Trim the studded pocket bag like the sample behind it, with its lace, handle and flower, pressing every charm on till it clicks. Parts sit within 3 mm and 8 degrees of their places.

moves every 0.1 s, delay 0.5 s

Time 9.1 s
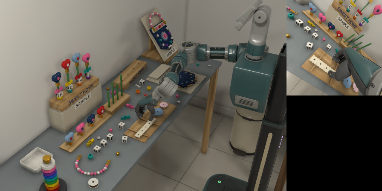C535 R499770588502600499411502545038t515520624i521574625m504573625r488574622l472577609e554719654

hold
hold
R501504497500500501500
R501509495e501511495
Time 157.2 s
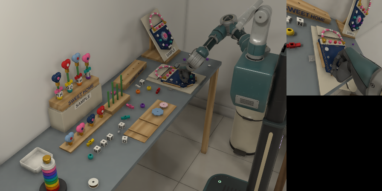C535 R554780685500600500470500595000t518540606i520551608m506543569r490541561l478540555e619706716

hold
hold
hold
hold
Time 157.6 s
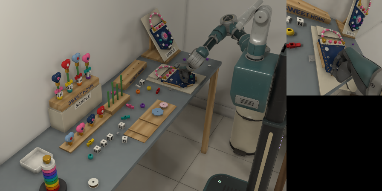C535 R554780685500600500470500595000t517540606i519551608m506544568r490541561l478540555e619706716

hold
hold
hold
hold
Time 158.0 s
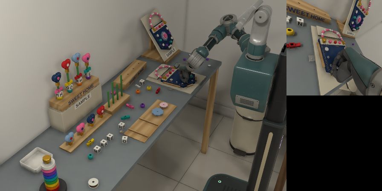C535 R554780685500600500470500595000t517539606i519551608m506544568r490541561l478540555e619706716

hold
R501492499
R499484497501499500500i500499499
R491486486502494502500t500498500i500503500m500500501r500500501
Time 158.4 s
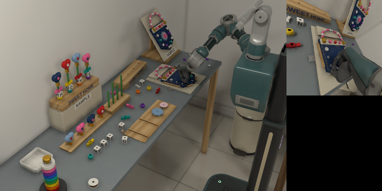C535 R554780685500600500470500595000t517539606i519551608m506544568r490541561l478540555e619706716

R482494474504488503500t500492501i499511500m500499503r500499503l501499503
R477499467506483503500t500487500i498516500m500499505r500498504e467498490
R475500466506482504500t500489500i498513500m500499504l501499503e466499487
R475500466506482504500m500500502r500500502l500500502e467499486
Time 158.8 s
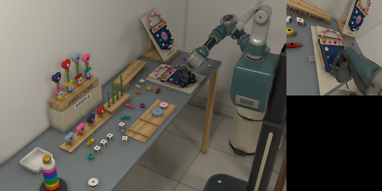C535 R554780685500600500470500595000t517539606i519551608m506544568r490541561l478540555e619706716

R476500466507482503500m500501501e468501486
R476500465507482503500e466500481
R475501465507483503500e467500480
R475501466508483502500i500499500e469499480
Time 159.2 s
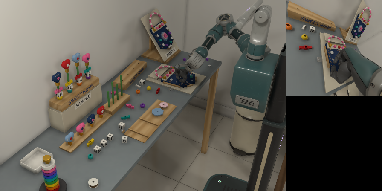C535 R547776677496600505456494589005t517532607i518561608m506543571r490540564l479539558e610705713

R475501466508483502500e471500479
R475501466508483502500e473499479
R475501466508483501500e474498477
R476501466509483501500e475496476
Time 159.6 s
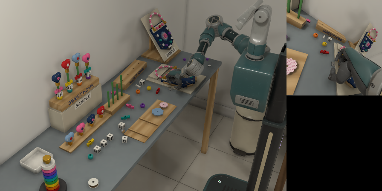C535 R536776663490599513434483573015t517526606i517568608m506544574r490540566l479539560e595704707

R475501465509483501500e476496474
R475501465509483500500e478496474
R475501466510483500500e481503476
R475500466510483500500e485515480
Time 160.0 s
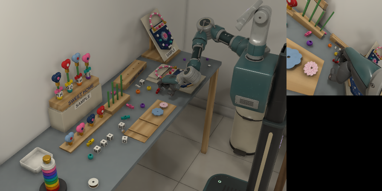C535 R525777649483596521419474553015t517526606i517568608m506544574r490540566l479539560e582704698

R475501466510484499500
R475501467510484499500e486511478
R475501466511484499500
R476502466511484498500
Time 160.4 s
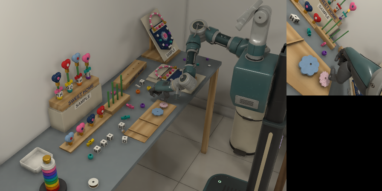C535 R513777636477593529409469527015t517526606i517567608m506544574r490540566l479539560e571702687

R475501466511485498500
R475501465511485498500e488506473
R475501466512485498500
R475502467512485497500
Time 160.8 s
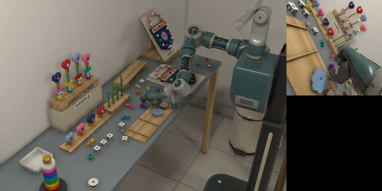C535 R502777622471588536405468500015t517526606i517567608m506544574r490540566l479539560e564707678

R475501466512486497500
R476501466512486497500
R476502467512486496500
R478503470511488496500
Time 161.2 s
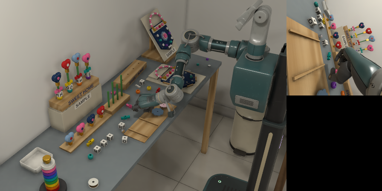C535 R491778608465583543407474474015t517526606i517567608m506544574r490540566l479539560e558707666

R481503474510490497500e503562487
R488504482507493498500e506568497
R493508497504497499500e505540496
R497502497502498501500
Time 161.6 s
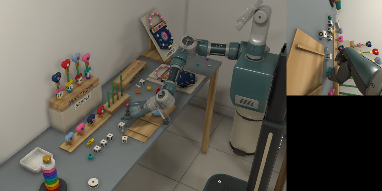C535 R479778595459577550414486451015t517526606i517567608m506544574r490540566l479539560e553708652

hold
hold
hold
hold
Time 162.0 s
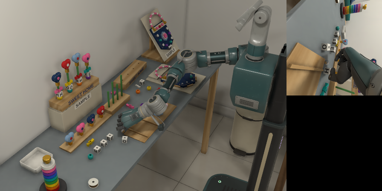C535 R471780584457572554421499438015t517526606i517567608m506544574r490540566l479539560e553724643

hold
R501500501
R501500502
hold
hold
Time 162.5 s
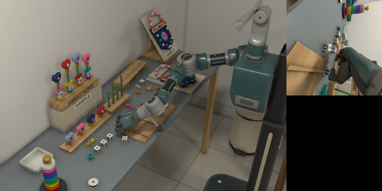C535 R470781583455571554422500437015t517526606i517567608m506544574r490540566l479539560e553726642

hold
R502503500498493498500e502506510
R502505500497487496500e506513520
R502507502496485495500e508518522
R502507501496486496500e508518518
R501509500497491498500e507517510
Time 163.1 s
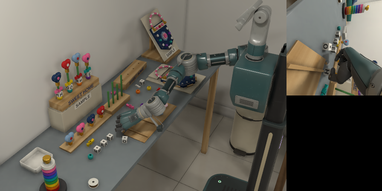C535 R470781584455571554422499437015t517526606i517567608m506544574r490540566l479539560e553726642

R501511499e505516501
R501510499e504514497
R501507499e503511497
Re502506498
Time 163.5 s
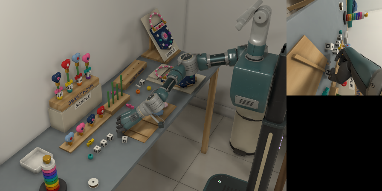C535 R470783583451575545432500426015t517526606i517567608m506544574r490540566l479539560e555731648

hold
hold
R501500500t500503500i500497500
Rt500505500i500495500
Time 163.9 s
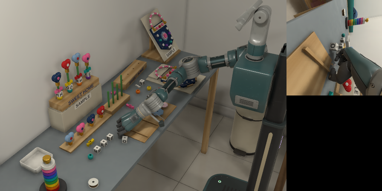C535 R470787583450577539439499421015t517526606i517567608m506544574r490540566l479539560e558737650

Ri501495500
Ri501495500
Ri501495500
Rt500498500i500499499
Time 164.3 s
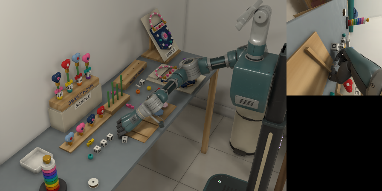C535 R470788583450577539438499421015t517526606i517567608m506544574r490540566l479539560e558739650

Rt500500499i500498498r500500499l500500499
Rt501504498i501496497m500500497r500500497l500500497
R501499500l501500497
R501494500t501501499i500499500m500500497r500500497
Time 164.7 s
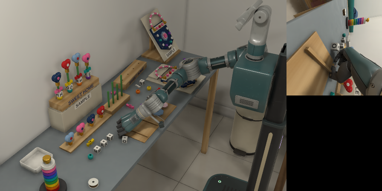C535 R470788583449577539438499421008t517530606i518562608m506544574r490540566l479539560e558739650

R501488499t500500499m500500497r500500497l501501498
R501483499m500500497l500500498
R501482500t500502500i500497500m500500497r500501498l500500498
R501488500l500501499
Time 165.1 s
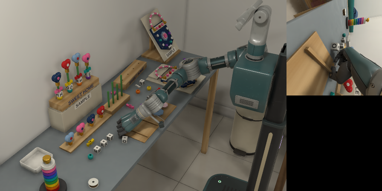C535 R470788583450577539438499421006t517531606i519560607m506544572r490540564l479539558e558739650

hold
hold
hold
R504497504499501499500
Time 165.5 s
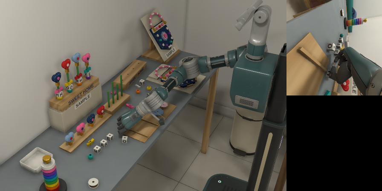C535 R470783583449577539438499421007t518530606i518561607m506544568r490540561l479540555e558737651

R509495510497501497500
R518496521493502494500
R526499530489503492500
R532500537487504490500t500503498r500501499e520505548
R534501540487504488500i501496498m500500499l500500499
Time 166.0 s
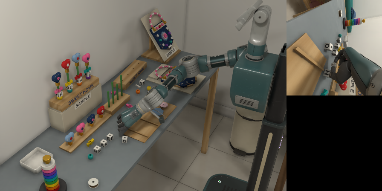C535 R470781583450577539438499421006t518531607i518560608m506544567r490541560l479541554e557735651

R535501541486504487500t500504498m500500498r500501498
R535502541486504487500t500504497i501495497m500501497r499501498l500500498
R535501540487504487500t500505497i501494497r499501498l500501498
R535501540487504486500m500501498r500501498
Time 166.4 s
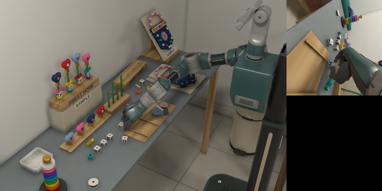C535 R479780592458585530436496424006t518531607i518560608m506544567r490541560l479541554e561737662

R535502540487503486500
R534502540487503486500l500500499
R533502539487503486500e538496530
R533503537488503486500
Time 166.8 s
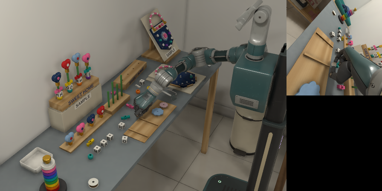C535 R494781609475596514430492429006t518532607i518561608m506545564r490542558l478541553e574739682

R531502535489503487500
R529502533490502488500
R526502531490502489500
R524503528491502490500i501494498
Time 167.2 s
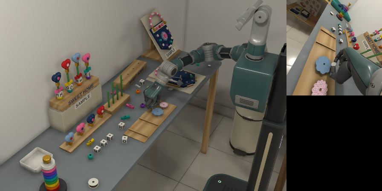C535 R508782623491600498426492433006t518532607i518561608m506545563r490543556l478542551e590739697

R522503525492501490500t499502498i500496499
R520502523493501491500i500497499m500499501r500499501l501500501
R518502520494501492500m500499502r500499502l501499502
R516502518495501493500t500501498m500499503
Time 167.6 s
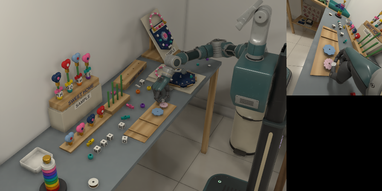C535 R523783640510597479422495438006t518532607i518561608m506545563r490543556l478542551e606738706

R513505514496500494500r500500502l500499502
R509507510497500496500
R505509504
R502510501e500500500
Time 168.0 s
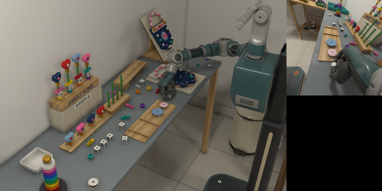C535 R533784650522592467420497440006t517532607i518561608m506545564r490542557l478542551e617738710

R500509499
R500506499
hold
hold
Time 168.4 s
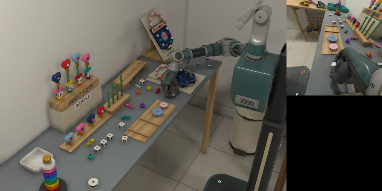C535 R538786655528588461420500441006t517531606i518561608m506544566r490542559l478540554e622739711

hold
hold
hold
R499499498
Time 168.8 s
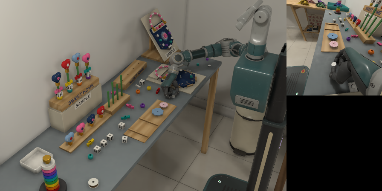C535 R538789656528588461420500440006t517531606i518561608m506544566r490542559l478540554e622739711

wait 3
Rt500501499i500498499
Rt500501500i500499500
Rt500499500i500501500
Rt500498500i500502500
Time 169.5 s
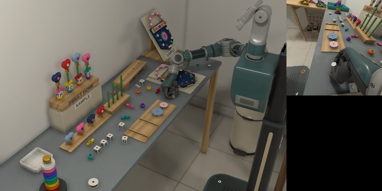C535 R538789655528588462420500440006t517531606i518561608m506544566r490542559l478540554e622739711

Rt500497501i500502500
Rt500497500i500503500
Rt500496500i499506500m500500503r500500502l500500502
Ri499505499m500500505r500499504
Rt500499500m500500506r500499504
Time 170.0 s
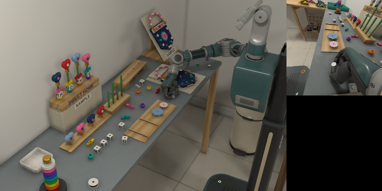C535 R538789655528588462420500440007t517531606i518562609m506544566r490542559l478540554e622739711

Rr500498503l500500502
Rm500500503r500499503
Rl500500502
R501498498i500499500l501499503
